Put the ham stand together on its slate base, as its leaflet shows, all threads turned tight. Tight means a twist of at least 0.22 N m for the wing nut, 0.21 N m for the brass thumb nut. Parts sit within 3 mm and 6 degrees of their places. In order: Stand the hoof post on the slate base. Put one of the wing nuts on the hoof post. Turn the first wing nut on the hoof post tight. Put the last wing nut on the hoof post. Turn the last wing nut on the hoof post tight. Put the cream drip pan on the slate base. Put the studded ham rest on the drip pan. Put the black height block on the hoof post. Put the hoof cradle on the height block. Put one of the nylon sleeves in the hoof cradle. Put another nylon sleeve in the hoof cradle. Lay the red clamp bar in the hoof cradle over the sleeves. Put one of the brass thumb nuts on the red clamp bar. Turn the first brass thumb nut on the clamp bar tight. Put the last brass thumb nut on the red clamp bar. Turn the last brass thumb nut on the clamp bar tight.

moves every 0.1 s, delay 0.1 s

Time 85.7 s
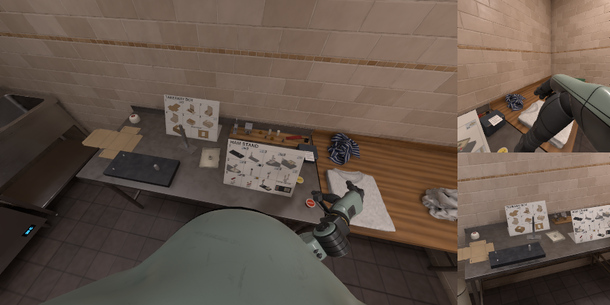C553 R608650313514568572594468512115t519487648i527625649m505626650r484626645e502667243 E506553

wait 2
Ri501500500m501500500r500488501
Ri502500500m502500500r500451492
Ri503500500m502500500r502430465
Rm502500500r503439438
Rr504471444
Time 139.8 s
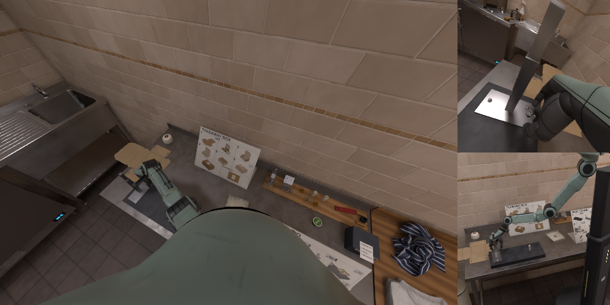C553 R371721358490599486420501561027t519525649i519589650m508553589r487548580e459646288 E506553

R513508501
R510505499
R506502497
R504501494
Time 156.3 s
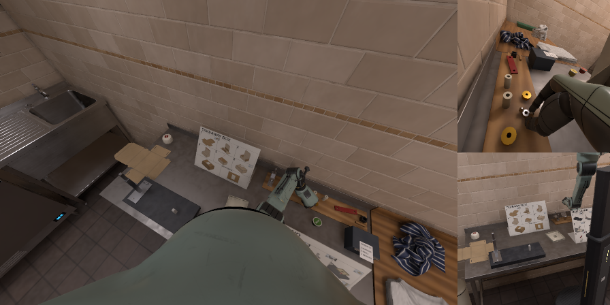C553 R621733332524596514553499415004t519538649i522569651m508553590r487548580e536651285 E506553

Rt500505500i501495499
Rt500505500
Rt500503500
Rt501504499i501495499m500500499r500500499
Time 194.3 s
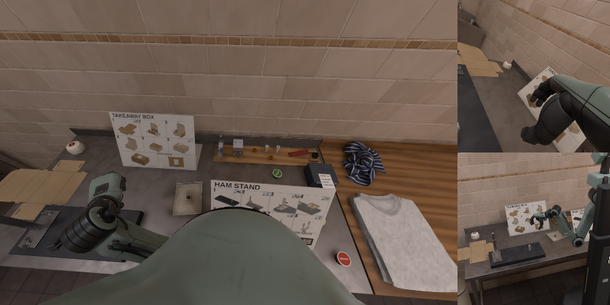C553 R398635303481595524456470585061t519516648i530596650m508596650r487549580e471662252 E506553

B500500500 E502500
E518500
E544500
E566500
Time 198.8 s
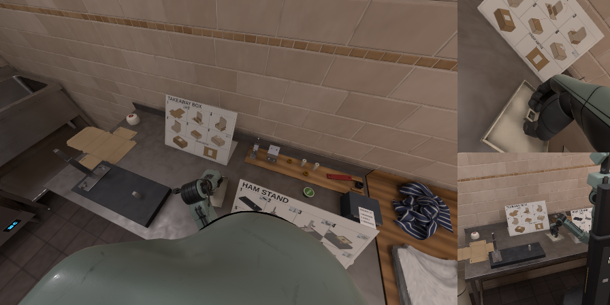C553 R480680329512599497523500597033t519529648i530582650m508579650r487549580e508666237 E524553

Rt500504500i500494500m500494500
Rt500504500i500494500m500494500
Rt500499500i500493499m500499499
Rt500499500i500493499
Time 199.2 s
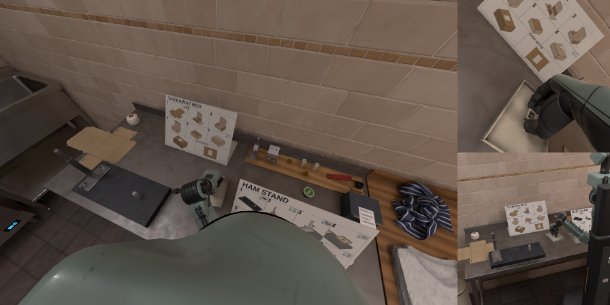C553 R480680329512599497523500597024t520532649i530576651m508574651r487549580e508666237 E524553

Ri500494500
Rt501515497i499495499m500493498r500500499
Rt503529492i498490496m500487495r500500496
Rt504538486i497485493m499483493
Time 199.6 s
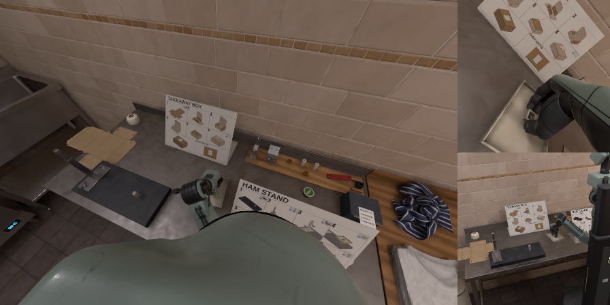C553 R480680329512599497523500597021t519531649i530572650m508572649r487549579e508666237 E524553

Rr500500496
Ri498484494m499483493r500500497
Rm499483492r500500497
Rt504535487i498483494m499482492r500500497
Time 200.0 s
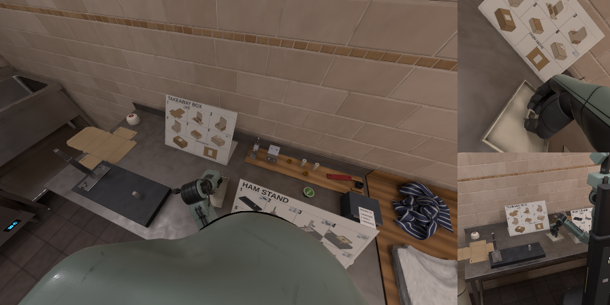C553 R480680329512599497523500597019t520533648i530572650m508572650r487549574e508666237 E524553

Rr500501497
hold
R501501500r500501497
R501498500e500497499
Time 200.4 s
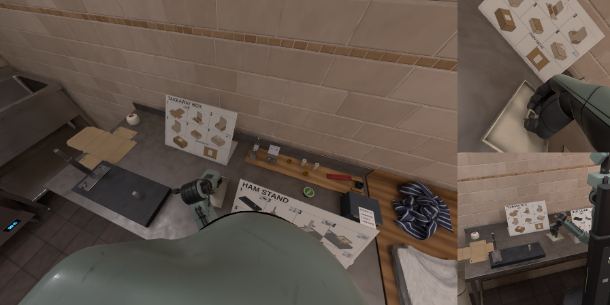C553 R480680329512599497523500597019t520533648i530572650m507572650r487550571e508666237 E524553

R500492500e500491499
R500485500r500501498e500485500
R500480500e500481500
R500475500e499479502
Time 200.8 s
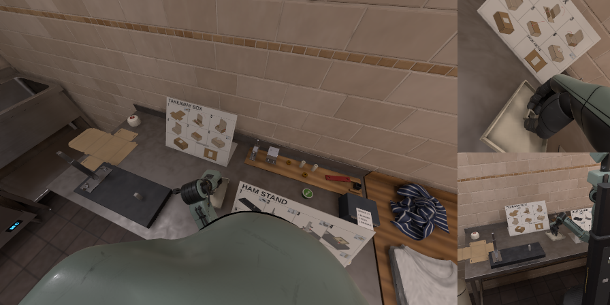C553 R480680329512599497523501597019t520534648i530573650m507572650r487550568e508668236 E524553

R500472500e498479503
R500476500e499479502
R500479500e500479500
R500478500e500479500
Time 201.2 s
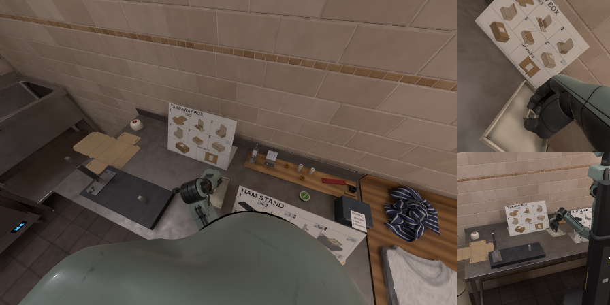C553 R480679329512599497523501597019t520534648i530573650m507572650r487551567e508668237 E524553

R500478500e500479500
R500479500e500479500
R500479500e500479500
R500479500e500479499
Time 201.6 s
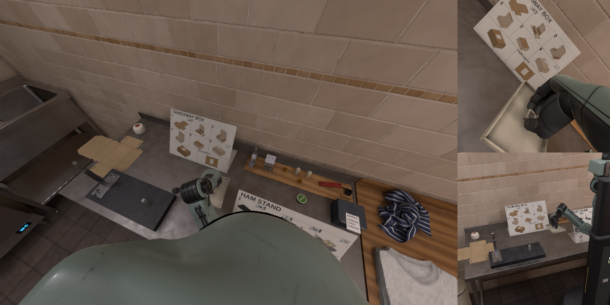C553 R480679329512599497523501597019t520534648i530573650m507572650r487551567e508668237 E524553

R500479500e500479500
R500479500e500479500
R500479500e500479500
R500479500e500479500
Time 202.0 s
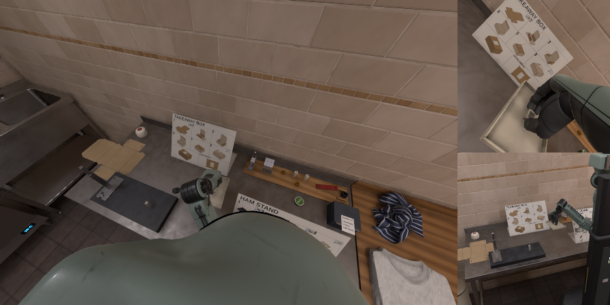C553 R480679329512599497523501597019t520534648i530573650m507572650r487551567e508668237 E524553

R500480500e501479499
R500484500e502479496
R500491500e502486496
hold
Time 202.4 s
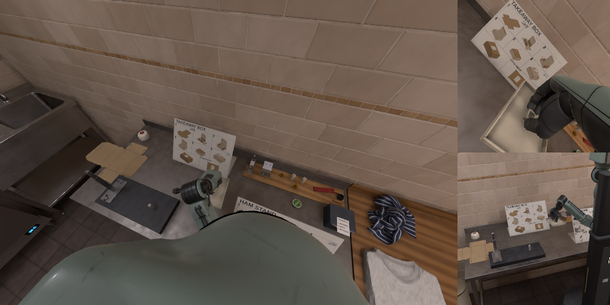C553 R480680329512599497523501597019t520534648i530573650m507572650r487551567e508667237 E524553

Rt502535487i498483494m499482491r500501500
hold
hold
hold
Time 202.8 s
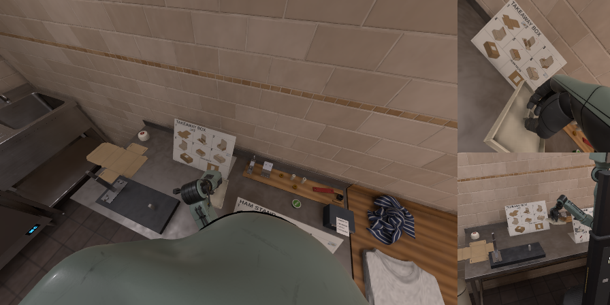C553 R480680329512599497523501597017t519535648i531573650m506570649r487552567e508666236 E524553

R492499499501497500500
R484500499501493501500
R475501499501488502500
R468502498501485502500
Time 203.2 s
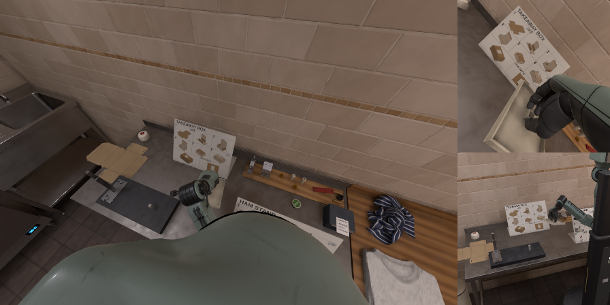C553 R475681329511599499516500599017t519535648i531573650m506570649r487552567e508666236 E524553

R465502497501483502500
R463502497502482503500
R463502496502482503500t504533488i496482493
R463503495502482503500
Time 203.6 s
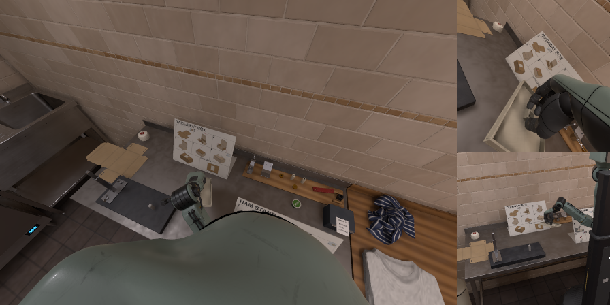C553 R460682328509600504490497599018t519535648i531573650m506570649r487552567e509666237 E524553

R463504495503482504500
R464504494503482504500
R464504493502482503500
R463505492502481502500
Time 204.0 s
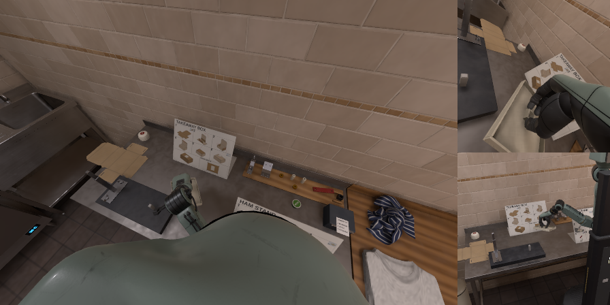C553 R443684326503600509464493593018t519535648i530573650m506570649r487552567e509666237 E524553

R462506492502481501500
R461506492501481500500
R461506493500482500500
R461506493500482499500
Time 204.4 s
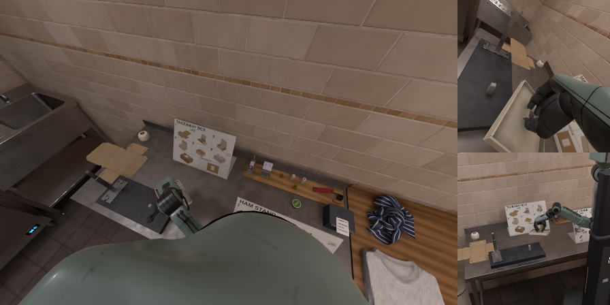C553 R426687323501599511439491579018t519535648i530573650m506570649r487552567e506667241 E524553

R461507492500481498500
R461507492500481498500
R461506492499482498500
R461506492499483497500
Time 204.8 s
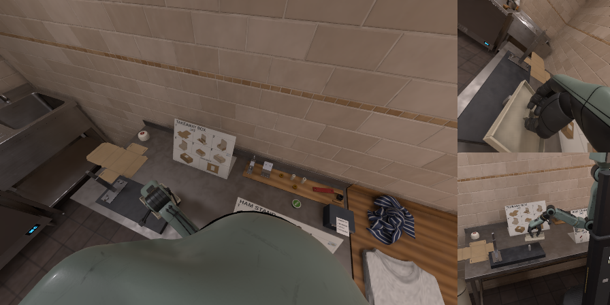C553 R409690319502599512419494559018t519535648i530573650m506570649r487552567e499666247 E524553

R463507493499483496500
R468508494500485497500
R480511496500491499500
R491514498500496500500
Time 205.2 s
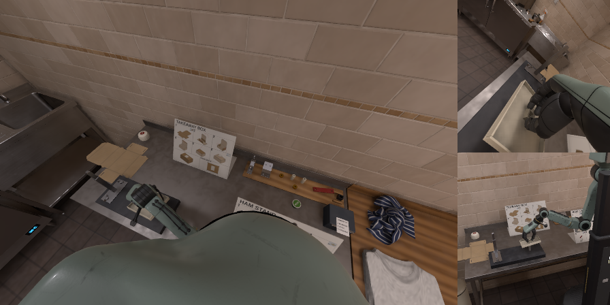C553 R395694316505599512408500539018t519535648i530573650m506570649r487552567e488664254 E524553

R498509499
hold
hold
hold
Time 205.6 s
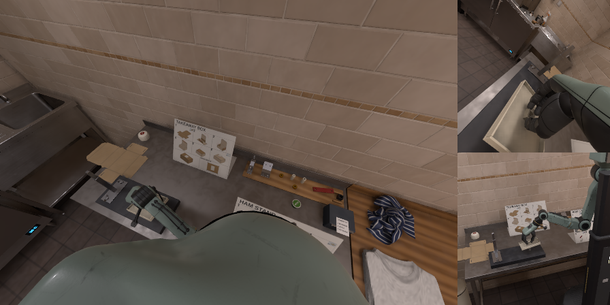C553 R393697316504599512407500537018t519535648i530573650m506570649r487552567e487664254 E524553

R500499499502499501500
R500499498505499501500t502533488i498481493
R501499498508500502500
R501499497510500503500
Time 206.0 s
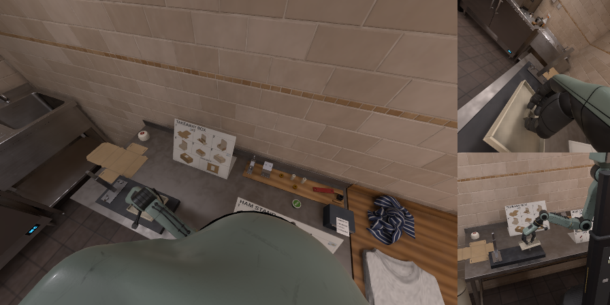C553 R393697316503598517407497536018t519535648i530573650m506570649r487552567e489665253 E524553

R502500497511500503500
R501500497510499503500
R501500498508499502500
R501500498505500502500
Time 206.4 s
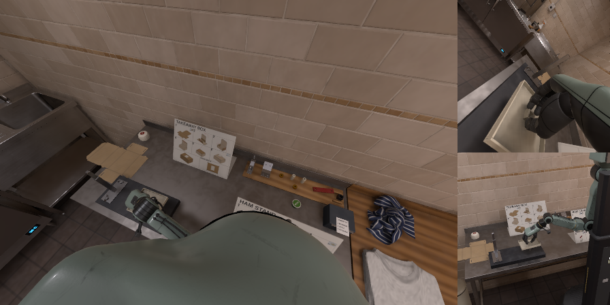C553 R393697316499595532407487534018t518535648i530573650m506570649r487552567e495666248 E524553

R500499499503500501500
hold
hold
R500500500
hold
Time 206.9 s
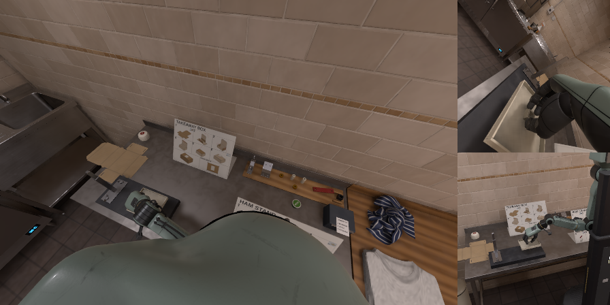C553 R393697315498593536407485534018t518535648i530573650m506570649r487552567e497666247 E524553

hold
R500501500
R501503500500501500500
R501504500
R501504500
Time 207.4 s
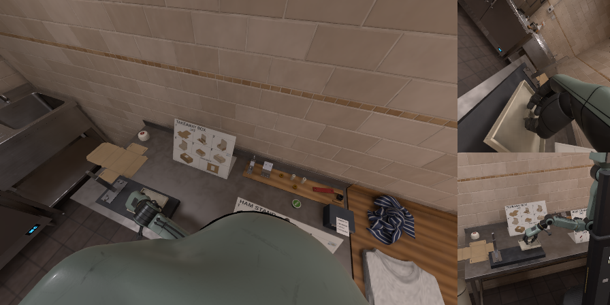C553 R394698315498593536407485535018t518535648i530573650m506570649r487552567e497666247 E524553

R501504500
R500505500
R500505500
R500505500500501501500
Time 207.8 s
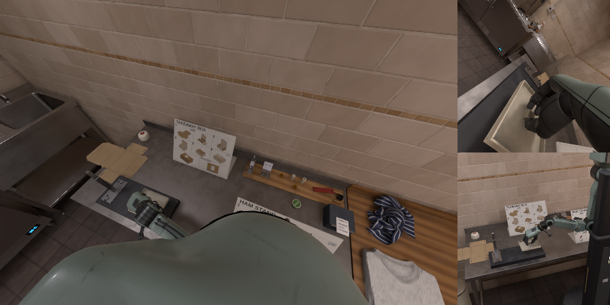C553 R394700315498593535407485535018t518535648i530573650m506570649r487552567e497666246 E524553

R500505500
R500506500500500500500
R500505500t503533488i497480492
R500505500
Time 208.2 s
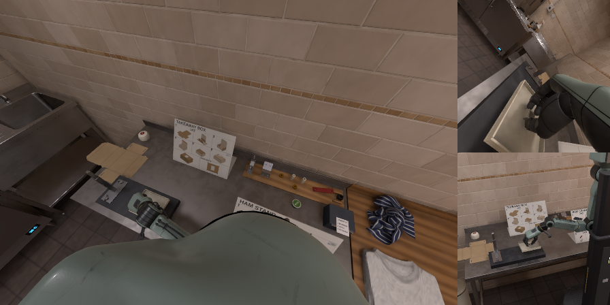C553 R394703315498594535408485535018t518535648i530573650m506570649r487552567e498666246 E524553

R500505500
R501505500
R501505500
R500505500
